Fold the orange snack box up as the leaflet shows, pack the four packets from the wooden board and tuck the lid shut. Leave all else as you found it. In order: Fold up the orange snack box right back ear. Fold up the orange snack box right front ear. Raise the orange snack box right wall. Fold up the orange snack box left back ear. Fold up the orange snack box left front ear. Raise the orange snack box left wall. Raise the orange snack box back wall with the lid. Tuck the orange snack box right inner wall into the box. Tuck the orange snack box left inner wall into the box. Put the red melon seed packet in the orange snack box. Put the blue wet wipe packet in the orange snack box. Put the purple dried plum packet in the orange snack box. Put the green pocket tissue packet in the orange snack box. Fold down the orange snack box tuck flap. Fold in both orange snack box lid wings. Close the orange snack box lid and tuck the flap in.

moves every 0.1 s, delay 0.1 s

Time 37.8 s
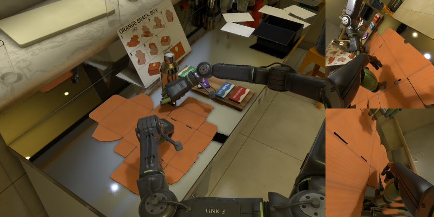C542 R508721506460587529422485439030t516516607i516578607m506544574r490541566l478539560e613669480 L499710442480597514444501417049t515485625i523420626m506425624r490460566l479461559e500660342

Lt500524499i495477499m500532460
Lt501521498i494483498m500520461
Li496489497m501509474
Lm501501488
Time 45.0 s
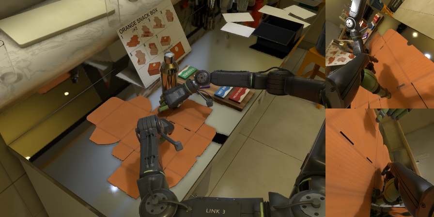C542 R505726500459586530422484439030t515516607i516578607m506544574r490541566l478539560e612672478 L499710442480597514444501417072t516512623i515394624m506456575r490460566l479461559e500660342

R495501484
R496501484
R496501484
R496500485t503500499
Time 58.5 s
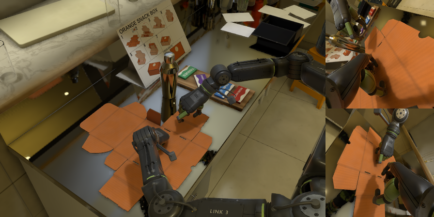C542 R529713469482598513416492446029t516517607i516578607m506544574r490541566l478539560e630660488 L494724443480597515443501418031t516484607i516421608m506456575r490459566l478461559e504668347

R528521484 Lt500502501
R515520491
R505520496 Li499495502
R500518500
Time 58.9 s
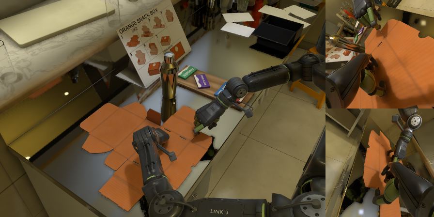C542 R542721461482598513417492445030t516516607i516578607m506544574r490541566l478539560e641663487 L494724443480597515443501418031t516484607i516421607m506456575r490459566l478461559e504668347

R498511501
R498504501 Li499496502
hold
hold
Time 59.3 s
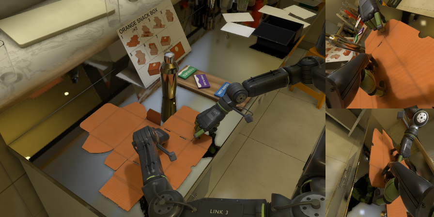C542 R542726460483598513417492445030t516516607i516578607m506544574r490541566l478539560e640664487 L494724443480597515443501418031t516484607i516421607m506456575r490459566l478461559e504668347

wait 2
R497501502 Li499497503
R496502503
R496502503
hold
Li499497502
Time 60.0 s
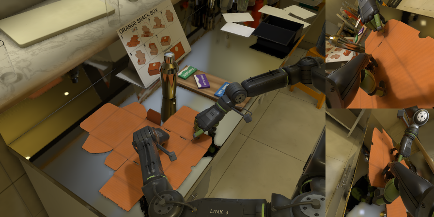C542 R542727461483598513417492445030t516516607i516578607m506544574r490541566l478539560e640665487 L494724444480597515443501418031t516484607i516422608m506456575r490459566l478461559e504668347

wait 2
R499501501 Lt499501501
R499502501
R499503501
R498503501 Li499498502
R497503500
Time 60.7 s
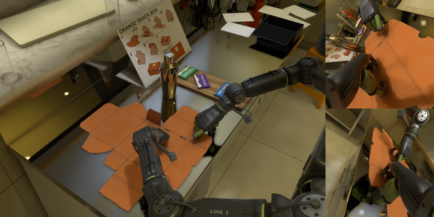C542 R542727461482598513417492445030t516516607i516578607m506544574r490541566l478539560e640665487 L494724443480597515443501418031t516484607i516421608m506456575r490459566l478461559e504668347

R496504498
R495503497
R496503497500499499500t501500500
R496503497
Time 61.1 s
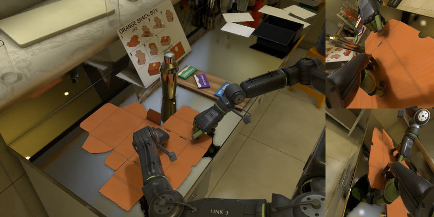C542 R540727460483598513417492445030t515516607i516578607m506544574r490541566l478539560e639665487 L494724443480597515443501418031t516484607i516421608m506456575r490459566l478461559e504668347

R496503498 Lt499501501i500499502
R496503498499500500500t501501500
hold
R497503499
Lt499500501
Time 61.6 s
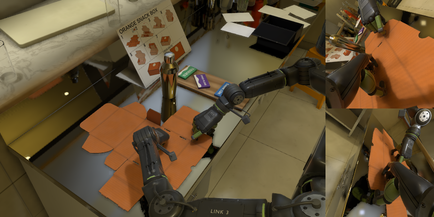C542 R540727459483598513417493444030t515515607i516578607m506544574r490541566l478539560e637666486 L494724444480597515443501418031t516485607i516422608m506456575r490459566l478461559e504668347

Rt502502499
Li500499501
R498500501500500500500
R497497499
R496494498499500500500
R496491497 Li500500502
R496489496
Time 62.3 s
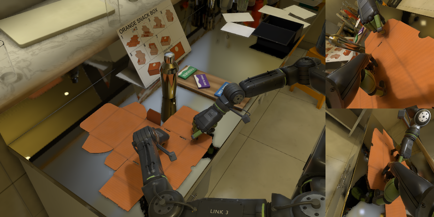C542 R540725459484598512417493444030t516516607i516578607m506544574r490541566l478539560e638665487 L494724443480597515443501418030t516484607i516421607m506456575r490459566l478461559e504668346

R495489496 Lt498501502i500501502
R495489495
R494489494
R493489493 Lt498500501
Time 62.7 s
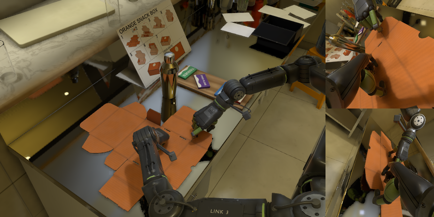C542 R539721459483598512417493444030t516516607i516578607m506544574r490541566l478539560e637664487 L494724443480597515443501418031t516484607i516421608m506456575r490459566l478461559e504668346

R492490491
R492491490
R491491490t501502499
R491492490
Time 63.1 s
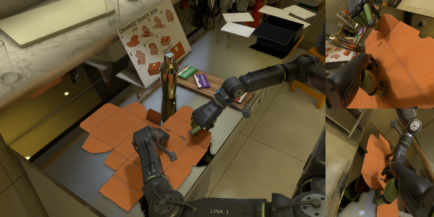C542 R538716456483598512417493444030t516516607i516578607m506544574r490541566l478539560e635663487 L494724444480597515443501418030t515484607i516422607m506456575r490459566l478461559e504668347

R490494490
R490495489
R490497489 Lt499501502
R490498489
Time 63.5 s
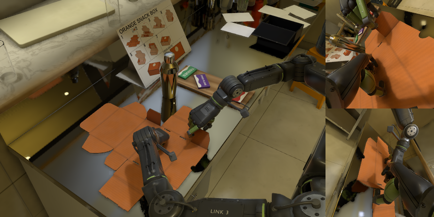C542 R534712452483598512417493444028t516518606i516578607m506544574r490541566l478539560e631662487 L494724444480597515443501418030t515484607i516422607m506456575r490459566l478461559e504668346

R490499490t501499500 L500521497
R490499490t500499500
R490501490t500498500
R490502489 Li500501502
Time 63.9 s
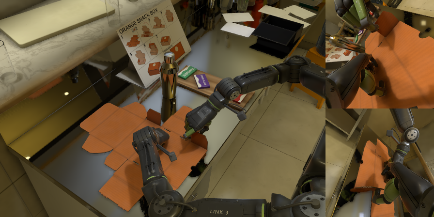C542 R531711447483598512417493444028t517517606i516578607m506544574r490541566l478539560e626664486 L494724444480597515443501418030t515483607i516422607m506456575r490459566l478461559e504668346

R491504489500499500500
R492507490500498500500t500499500 Lt499502502
R492510491501497499500
R492512491501496499500
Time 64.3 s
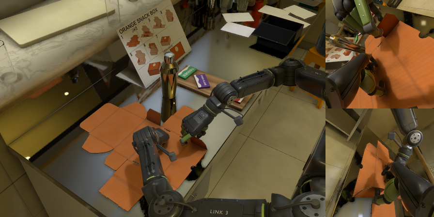C542 R527712442483598512418493443029t516516607i516578607m506544574r490541566l478539560e621665484 L494724444480597515443501418030t515483607i516422607m506456575r490459566l478461559e504668346

R493513491501495500500
R494515491500494500500 Li500501501
R494515493500494499500
R495516494501495499500t499499500
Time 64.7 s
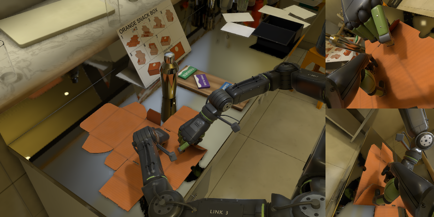C542 R525718437483598512423494437030t516516607i516578607m506544574r490541566l478539560e617668482 L494724444480597515443501418030t515484607i516422608m506456575r490459566l478461559e504668346

R496516495501495499500
R496516497500496499500e495502497
R497510499500498500500
R499500501
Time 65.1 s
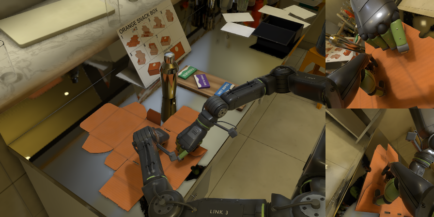C542 R523725434484598512428496431030t515515607i516578607m506544574r490541566l478539560e614670480 L494724444480597515444501417030t515484607i516422607m506456575r490459566l478461559e504668347

R503482505t500500499 Lt499503502
R506461511
R508453516499502500500
R509457519498505500500t501500500
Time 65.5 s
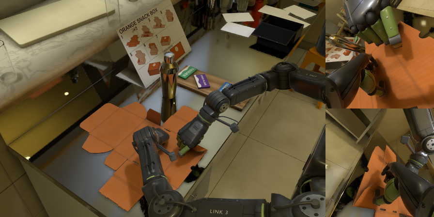C542 R525716436483598512428496431030t515516607i516578607m506544574r490541566l478539560e615666483 L494724444480597515444501417030t515484607i516422607m506456575r490459566l478461559e504668347

R508474522496510500500 L500521497
R507491524495515499500
R507500526494517499500
R506502526494517500500 Lt500503503
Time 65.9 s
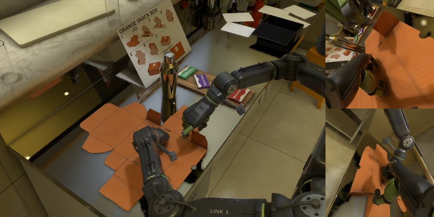C542 R529704445485598510418493443030t516516607i516578607m506544574r490541566l478539560e623660487 L494724444480597515444501417030t515484607i516422607m506456575r490459566l478461559e504668347

R506503525494517500500
R506503525494517500500 Li500500502
R506503525494518500500
R506503525494518500500
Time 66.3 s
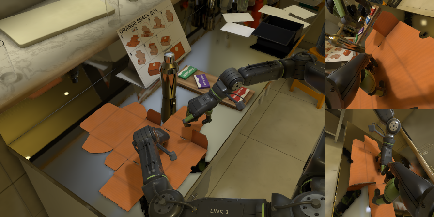C542 R533705456486599504406488467030t516516607i516578607m506544574r490541566l478539560e633661488 L494724444480597515444501417030t515484607i516422607m506456575r490459566l478461559e504668347

R506505525495517500500
R507510525496517499500e515499501
R506515526497518499500
R506519526499518499500
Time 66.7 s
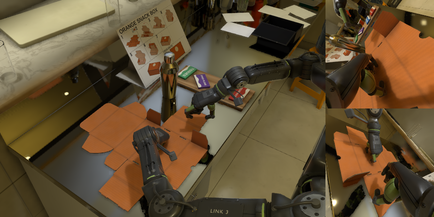C542 R537707467487599500401487494030t516516607i516578607m506544574r490541566l478539560e640661488 L494724444480597515443501418030t515484607i516423608m506456575r490459566l478461559e504668347

R506522525499518498500
R505523524500517498500 Li500499501
R503523519500513498500 Lt499502502
R501522511500508499500
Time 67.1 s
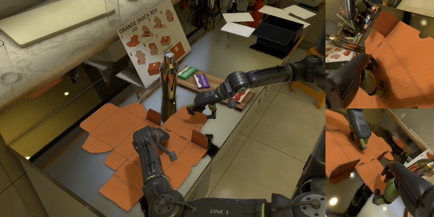C542 R540716478489599502403489521030t516516607i516578607m506544574r490541566l478539560e643664487 L494724444480597515443501418030t515484607i516423608m506456575r490459566l478461559e504668347

R499521505
R498518501
R498511501
R498504501
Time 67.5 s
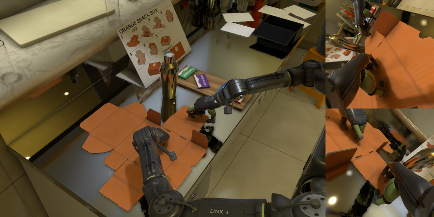C542 R541725480490599502405489528030t516516607i516578607m506544574r490541566l478539560e643668485 L494724444480597515444501417030t515484607i516422607m506456575r490459566l478461559e504668347

hold
Lt499503503
Li500499502
R498501501
R498502501
R499503500
R499503500
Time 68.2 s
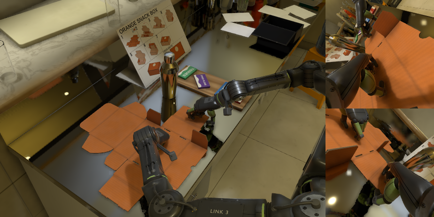C542 R541726481490599503405489528030t516516607i516578607m506544574r490541566l478539560e643669485 L494724444480597515444501417030t515484607i516422607m506456575r490459566l478461559e504668347

R497503502
R495503503
R495502503
R495502503
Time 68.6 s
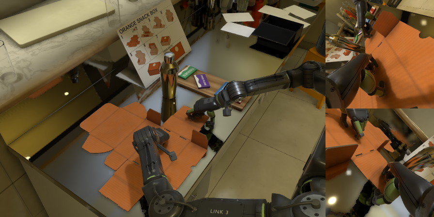C542 R540727481490599503405489528030t516516607i516578607m506544574r490541566l478539560e643669485 L494724444480597515444501417030t515484607i516422607m506456575r490459566l478461559e504668347

R495503503t499500500
R495503503
R496503503
hold
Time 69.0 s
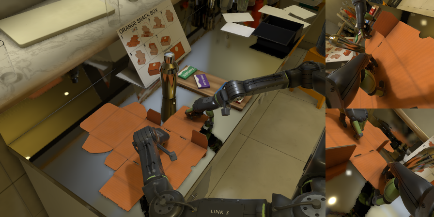C542 R539727481490599503405490528031t517515607i516578607m506544574r490541566l478539560e641669485 L494724444480597515444501417030t515484607i516422607m506456575r490459566l478461559e504668347

Rt499502499
R497503503
hold
Rt498503499
R498500501500500500500
R497496501
R496491502
R496487502
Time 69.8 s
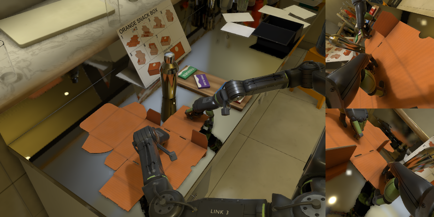C542 R539726481490599503404490528030t516516607i516578607m506544574r490541566l478539560e641669485 L494724444480597515444501417030t515484607i516422608m506456575r490459566l478461559e504668347

R496486501
R495486500501500500500
R494486499502500501500
R494486499503500502500
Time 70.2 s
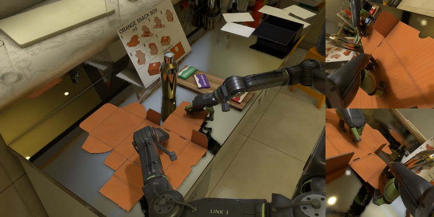C542 R539721481490599503405490528030t516516607i516578607m506544574r490541566l478539560e641667486 L494724444480597515444501417030t515484607i516422608m506456575r490459566l478461559e504668347

R493486499504500502500
R493487498504501502500t499503498 Lt499503503
R493486497505501502500
R493487497505500502500 Lt499503503
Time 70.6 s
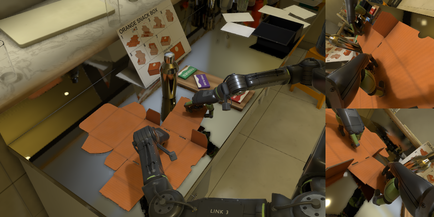C542 R537715480487599508405485528030t515516607i516578607m506544574r490541566l478539560e641667486 L494724444480597515444501417030t515484607i516422608m506456575r490459566l478461559e504668347

R492487496505501502500
R492487495506501502500
R492488495506501503500 Li500498501
R492489495505501503500t500501499
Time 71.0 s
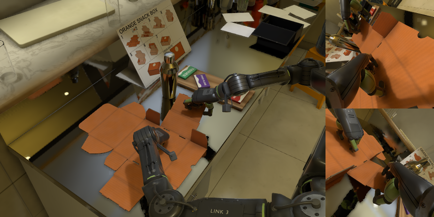C542 R536709478485597516406480528029t515517607i516578607m506544574r490541566l478539560e639667486 L494724444480597515444501417030t514484607i516422608m506456575r490459566l478461559e504668347

R492489495505501502500
R491489494505501502500 Li500499502
R491489494505501503500
R491490493506501503500t500501499
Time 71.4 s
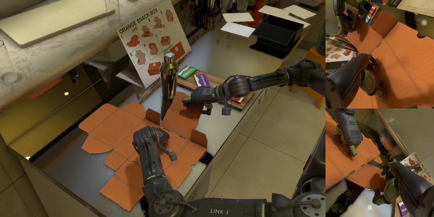C542 R534705476481595524407475528029t516517607i516578607m506544574r490541566l478539560e636668486 L494725444480597515444501417030t514483607i516422607m506456575r490459566l478461559e504668347

R491491493506501502500
R491491492505501502500 Lt501504503
R490491492505501503500
R490492492506502503500t499500499e487502498
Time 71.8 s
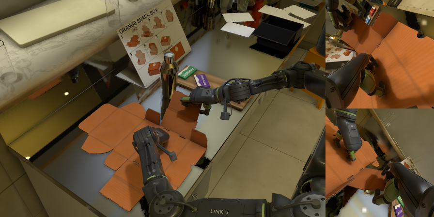C542 R530700472478592533409468527029t516517607i516578607m506544574r490541566l478539560e631670484 L494724444480597515444501417030t514483607i516422607m506456575r490459566l478461559e504668347

R491493492505502503500
R496495494503501502500 Li500500502
R503497495r500499500
R507498495t500499500
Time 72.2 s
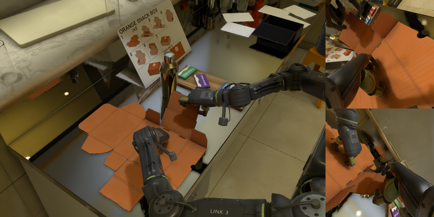C542 R529697469475589539411463526029t516517607i516578607m506544574r490541566l478539560e628671484 L494724444480597515444501417030t514484607i516422607m506456575r490459566l478461559e504668347

R506498495 Lt502504503
R503500497
hold
hold
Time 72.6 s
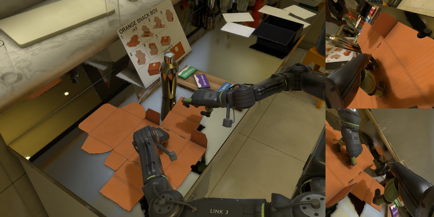C542 R532696467475589539411463526029t516516607i516578607m506544574r490540566l478539560e629671484 L494724444480597515443501418030t514484607i516422607m506456575r490459566l478461559e504668347

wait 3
R498500500
Lt502504503
hold
hold
R494500498499493497500 L500515496t502508506i500496505
R490499496498485494500 L500510497
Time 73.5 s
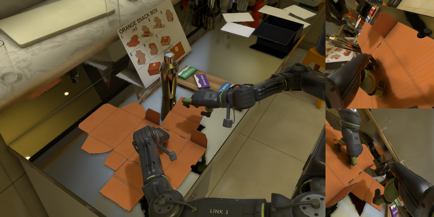C542 R532696467475589539411463526029t516516607i516578607m506544574r490540566l478539560e629671484 L494724444480597515443501418030t514484607i516422607m506456575r490459566l478461559e504668347

R489498495497482494500 L500504497t502509506i499495506
R490497494497482494500 L500500497t502509504i499493504
R491497494497483494500 L499496497i499494503
R491497494497483494500 L498490497500499500500
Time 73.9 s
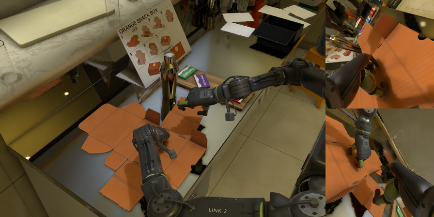C542 R527696465475592529404473504029t516516607i516578607m506544574r490540566l478539560e629666486 L495723444480597514443500418035t515488612i515420613m506456575r490459566l478461559e504667347

R491497493498482494500 L492475493501495499500t500496499i500502500m500500499
R491496493498482494500e490484503 L484463488502491498500t499489498i501508498m500500497r500500498l500500498
R489497492498483495500e488486502 L473468484501490497500t499495497i500503497m501500500r500500501l501500500
R487498491498483495500 L463480482501491497500t499496499i500503500m501500500r499500500
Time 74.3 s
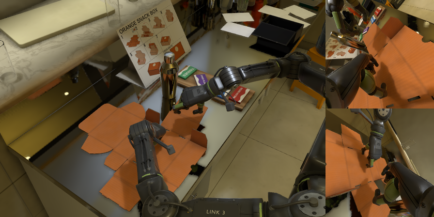C542 R523696462478596520404482479029t516516607i516578607m506544574r490540566l478539560e626659488 L490714441481597514449502414035t516488612i515419613m506456573r490459565l478461559e501663342

R483500490500482495500 L457491482501492498500t500495499i500505500m500500498r500500498l500499498
R479500488502482497500 L456499483501493499500t500500501i500501500m499500500r500500501l500500501
R478502486503482498500 L455504484501493499500t501495500i501506497m499500499r500500499l500500499
R478502486503482498500 L456508486500493499500t500502500i500497500m500500502r500500502l500501502
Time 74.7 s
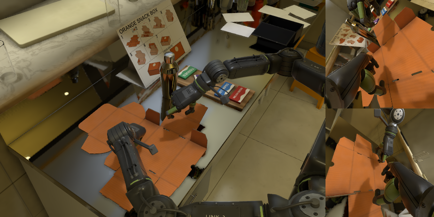C542 R515696458480597514412489454029t516516607i516578607m506544574r490540566l478539560e617656486 L472709434483598513461505408027t515482610i516425612m506456572r490460564l479460558e500661338

R478502487504482498500 L460514492501493499500t501493498i501505499m500500499r500500499l500500499
R479504487504483498500 L465519496501494500500t500503500i500496500m500500501r500500501l500500501
R480516489503485498500 L478520498500496501500t500495499i501505497m500500499r500500499l500499499
R481529491503486499500 L491516499500498501500t500490498i501510496m500500497r500500497l501500497
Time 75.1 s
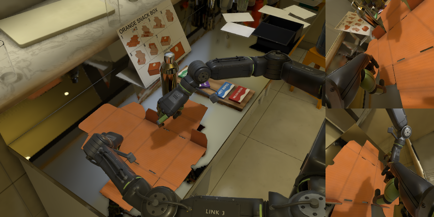C542 R505698452481597514427495432029t516516607i516578607m506544574r490540566l478539560e603656481 L454715430484598512470507405023t516480610i516426611m506456573r490460565l478461559e502661347

R486540493502490499500 L498515500t501487496i502513495l501499497
R492543496501494500500 L501514500t500507498i499493499m500500502r500500502l500500502
R497536499501497500500e493514489 L503509500t500512499m500500504r500500502l500500502
R500524500 Lr500500502
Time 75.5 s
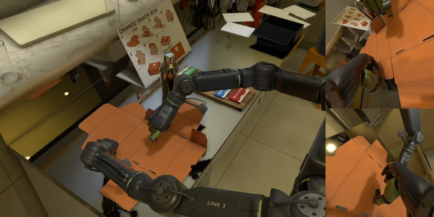C542 R498714449481597513439499421029t516516607i516578607m506544574r490540566l478539560e594663473 L451723430484598512472507404012t516472607i518434607m506457571r490460563l479460557e505662355

R501517500 Lr500500501l500500501
R501516499
R501510500
hold
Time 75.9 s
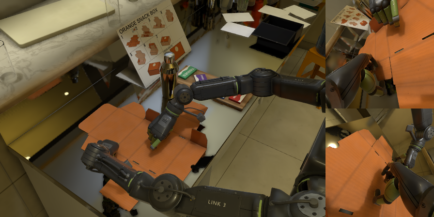C542 R498724449481597514440499420029t516516607i516578607m506544574r490540566l478539560e593667471 L451724430483598512472507404029t516484607i516423608m506456574r490460566l478461559e506663355

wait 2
R501499499
hold
R502498499 L503498499
R503498498 L504498499
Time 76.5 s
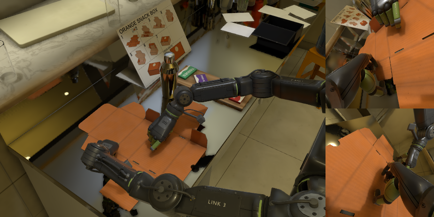C542 R498725449481597514439499420029t516516607i516578607m506544574r490540566l478539560e593668470 L451724430483598512472507404029t516484607i516423608m506456574r490460566l478461559e506663355

R503498499
hold
hold
hold
R501501499
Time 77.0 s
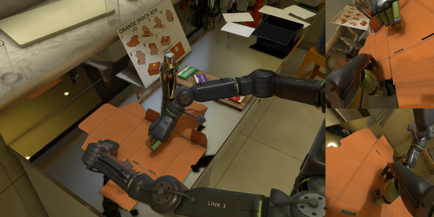C542 R498725449481597514439499420029t516516607i516578607m506544574r490540566l478539560e594668471 L452724430483598512472507404029t516484607i516423608m506456574r490460566l478461559e505663354

R501503499
R501505499
R501506500
R501506500
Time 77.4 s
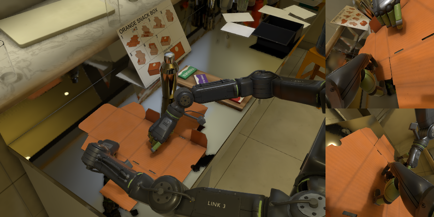C542 R498727449480597514439499420029t516516607i516578607m506544574r490540566l478539560e594669470 L452724430483598512472507404029t516484607i516423608m506456574r490460566l478461559e505663354

R502507500 L502498499
R501510500
R501513500 L501499500
R501514500
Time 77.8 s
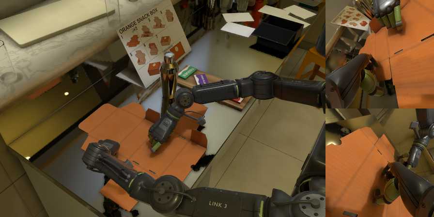C542 R498727449480597514439499421029t516517606i516578607m506544574r490540566l478539560e594669470 L452723430483598512472507404029t516484607i516423608m506456574r490460566l478461559e505663354

Rt501498501i500499501
hold
hold
Rt500498501
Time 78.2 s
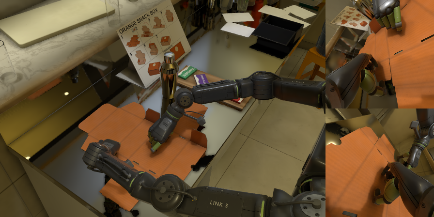C542 R498727449480597514439499421029t516517607i516577607m506544574r490540566l478539560e593669469 L452723430483598512472507404029t516484607i516423608m506456574r490460566l478461559e506663355

R502516499
R502517499 L499501500
R502518500 L499502500
R502519500i500501501 L500502500
Rt499498501 L499503500
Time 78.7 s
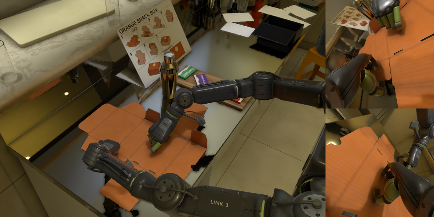C542 R498727449480597514439499421029t516517607i516577607m506544574r490540566l478539560e593669469 L452723430483598512472507404029t516484607i516423608m506456574r490460566l478461559e506663356

hold
R502520500t499497501 L500502502
L502502504500499500500
L503503504
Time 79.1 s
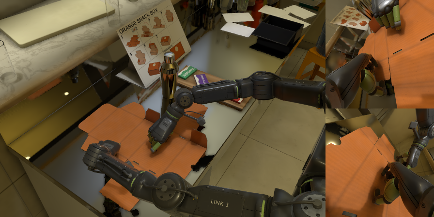C542 R498727449480597514439499421029t516516607i516577607m506544574r490540566l478539560e593669469 L452724430483598512472507404029t516484607i516423608m506456574r490460566l478461559e506663356

L503503505
R502520500 L504503506
Ri499502501 L504503508
L504503507t502498499
